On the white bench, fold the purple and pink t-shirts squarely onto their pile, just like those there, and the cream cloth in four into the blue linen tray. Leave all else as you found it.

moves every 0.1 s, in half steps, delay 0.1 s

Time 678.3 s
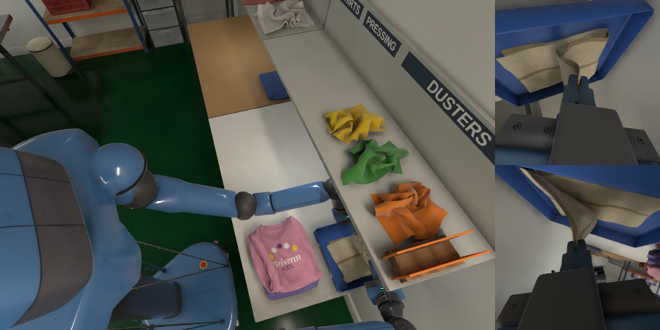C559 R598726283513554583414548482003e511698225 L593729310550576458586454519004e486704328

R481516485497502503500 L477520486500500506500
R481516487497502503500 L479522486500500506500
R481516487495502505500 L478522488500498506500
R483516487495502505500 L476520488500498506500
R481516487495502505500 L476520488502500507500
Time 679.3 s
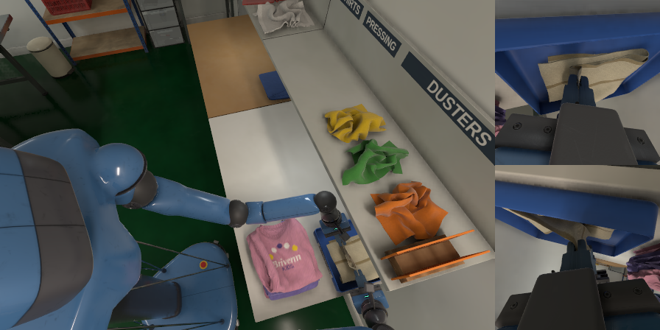C559 R587736275511563577410539481003e502710223 L581741303541582460591464520004e479712324

R489506495497500503500 L489508495
L495504497500500502500
hold
hold
hold
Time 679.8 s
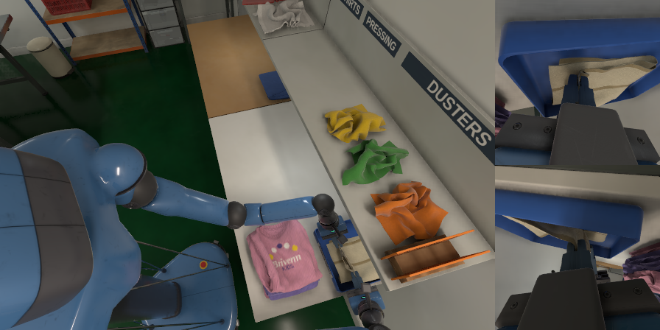C559 R585737274510565576409537481003e501712222 L578744302539583461592466520004e477714323

hold
hold
hold
hold
hold
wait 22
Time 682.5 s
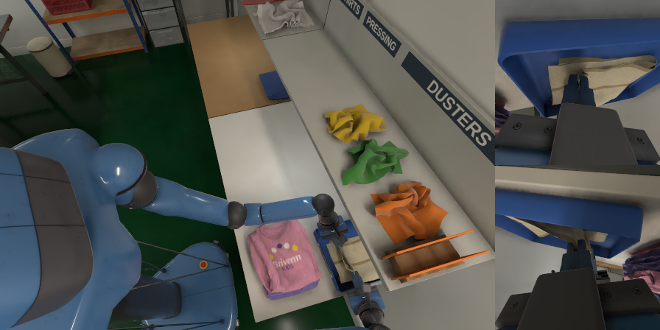C559 R585737274510564576409537481003e501712222 L578744301539583461592466520004e477714323

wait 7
R496502501 L497500503
R493504504 L494500507500500502500
R490504508 L490500508
R485506509 L489500512499500504500
R485506509 L491502512
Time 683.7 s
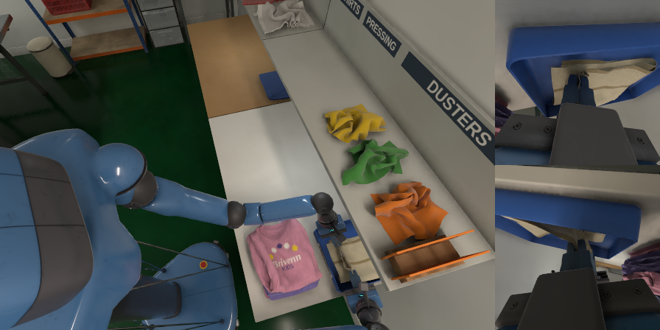C559 R584738276510564576409537481003e499713223 L577744303538583460592467520005e477714324

R487504509 L491500510500500502500
R490504508 L492500508500500502500
R493504504 L494500507
hold
L500498500500500502500
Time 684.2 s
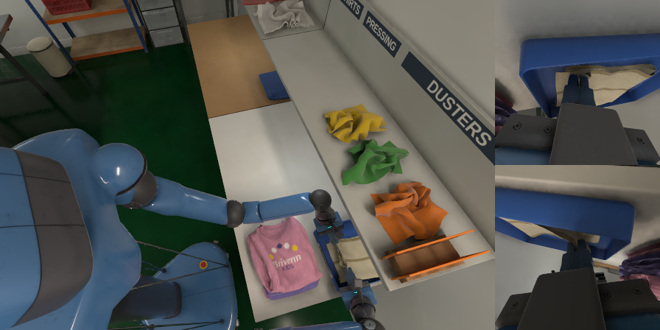C559 R581740278510565576409537481003e497715224 L575744305537584460593469520004e476715325

hold
hold
L498500500
hold
hold
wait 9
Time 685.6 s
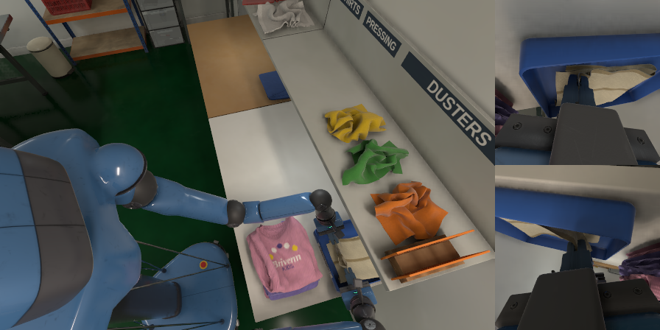C559 R581739278510564576409537481003e497715224 L575744305536584460593469520004e476715325

hold
hold
hold
hold
hold
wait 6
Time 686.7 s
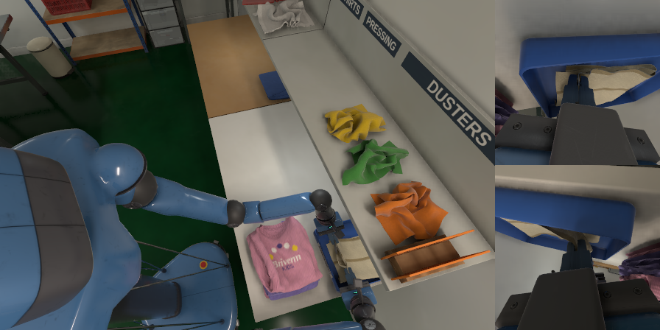C559 R581739278510564576409537481003e497715224 L575744305536584460593470520004e476715325

hold
hold
hold
hold
hold
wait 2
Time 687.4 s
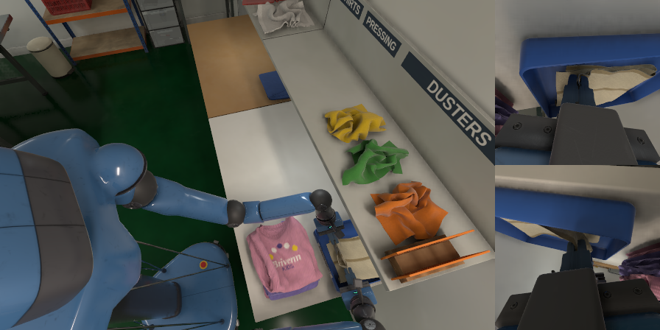C559 R581739278510564576409537481003e497715224 L575744305536584460593470520004e476715325

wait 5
R500498500500500500511 L500498500500500500510
R500496500500500500519 L500496500500500500517
hold
R498496500 L500496502
hold
R500498500
hold
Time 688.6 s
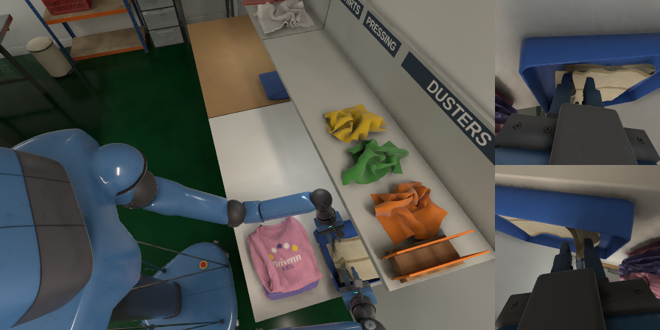C559 R581739278510564576409537481022e497715224 L575744305536584460593470520021e477714325

R500498498 L498498500
R498494493 L496490501
R495486486 L490482506
R493480480 L487476509
R494476476 L485472511
R494474474 L484466513
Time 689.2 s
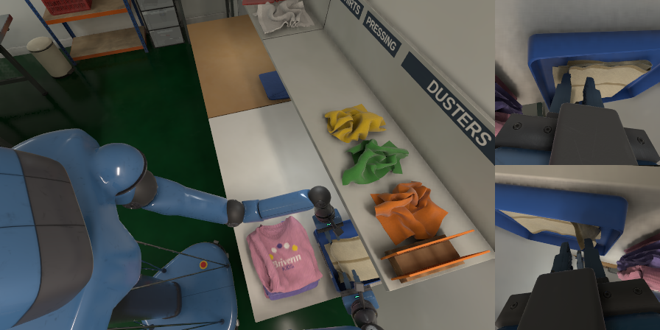C559 R580735274511564576409537481022e496716222 L573739307536584460593469520021e476715326

R494470474 L486462515
R498466475 L490458516
R501464478 L493458513
R502470482 L494466509
R501478488 L495476505
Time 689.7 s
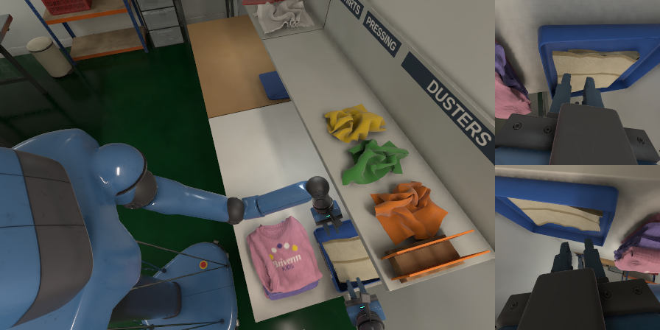C559 R579727267511564576409537481022e497715219 L570729311537584460593469520021e477714328

L497488503
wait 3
R500498500
hold
R498498500
hold
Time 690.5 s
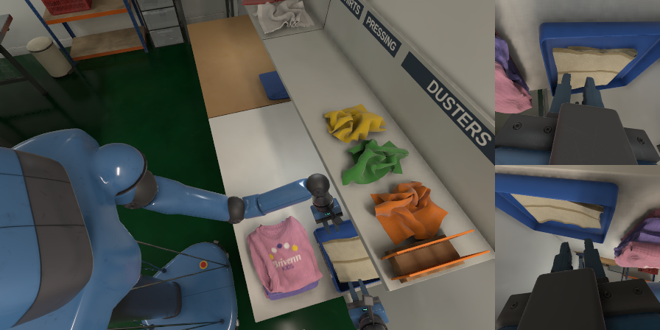C559 R579725266510564576409537481022e498714219 L570727311536584460593470520021e477713328

R500498502
hold
hold
R497492495500500494503 L497492503502500492504
R497486489501502488510 L494484509506500485510
R494478484501504480500 L486478513507498479500
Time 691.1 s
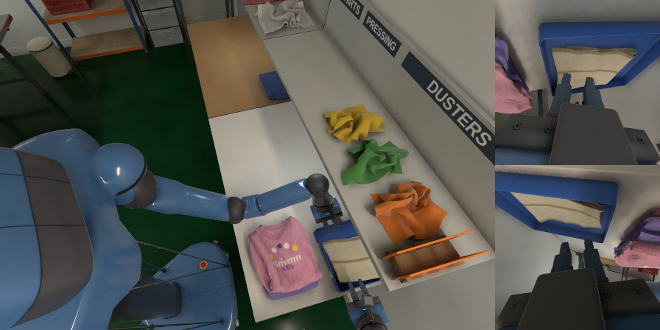C559 R579724267511564576410538480022e498715219 L570726311537584460593469520021e477714328

R490470481500504473517 L482472516509498473517
R485470478499504473500 L477470519510500469500
R483472477499504473506 L474470520510500469507
R481472477500504473500 L472470522509498471500
R479472476499504477504 L470470521509498473503
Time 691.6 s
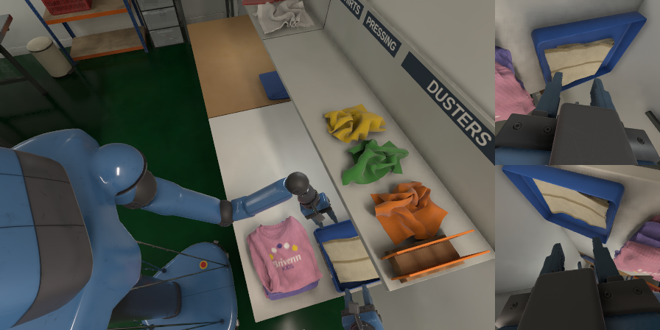C559 R576717261529560574421559483045e490721217 L564719317559574467581443517045e466723328

R477472476496506483500 L466470522507498481500
R473472475495508486503 L461470523507496489504
R467474473494508490500 L457472522506496491500
R464474470492508490504 L451472523506496493503
R460474469492510490500 L447470524506496493500
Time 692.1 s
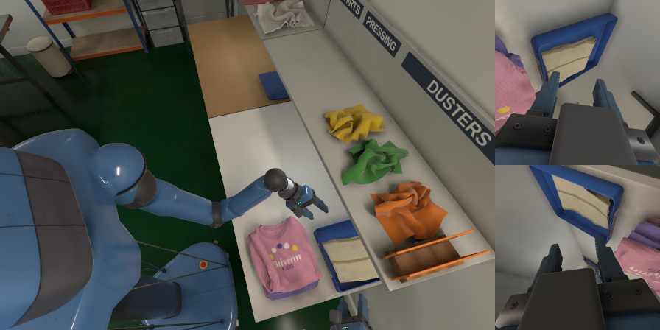C559 R569709254543557570431570486052e482727215 L554710323572565474569429515052e456729329

R456474469494510490500 L445472523506496493503
R458476471494508492500 L445474523505496495500
R459480475496506493504 L448478520505496495500
R468486480497504495500 L459484517
R477490484497504497500 L470490511502498499500
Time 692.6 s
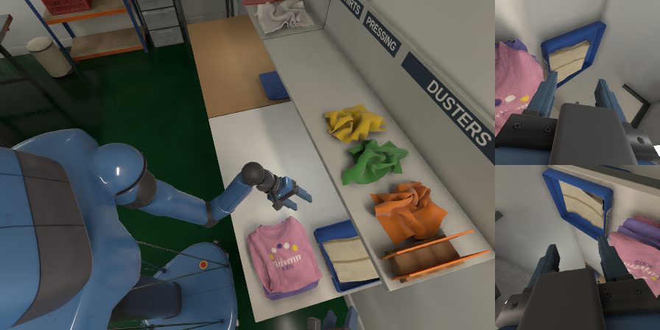C559 R557703246554557562436576487060e474731213 L539703330577561480564424514058e449732330

R489494493 L486494507
hold
R500500500
hold
hold
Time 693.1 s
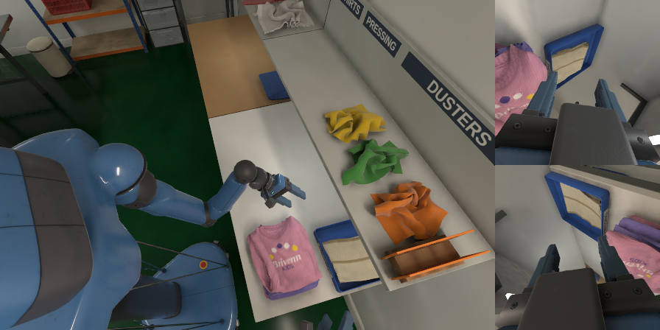C559 R554701244556557560437576487060e473731213 L535701331577561482563424514058e448733331

hold
hold
R500500500
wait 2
B497500500
B487500500
B472500500
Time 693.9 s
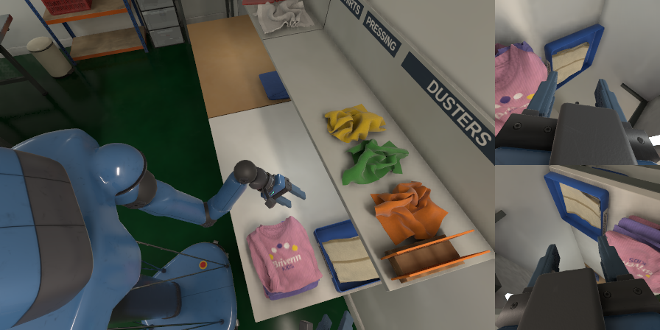C559 R554701244556557560437576487060e472731213 L535702331577561482563424514058e447733331

B459500500
L486490497 B450500500
B444500500
B441500500
B443500500
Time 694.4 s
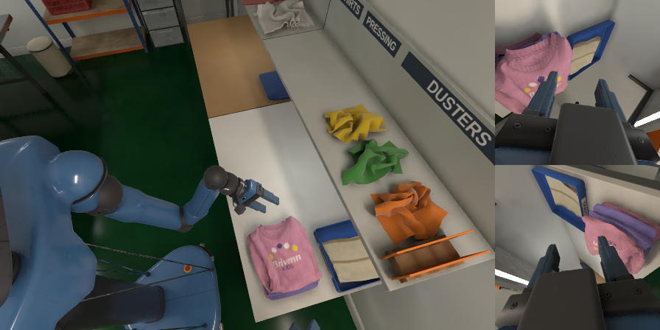C559 R527701238556557560437576487060e450731208 L508701326577561482563424514058e425733326

B449500500
B457500500
B468500500
B481500500
hold
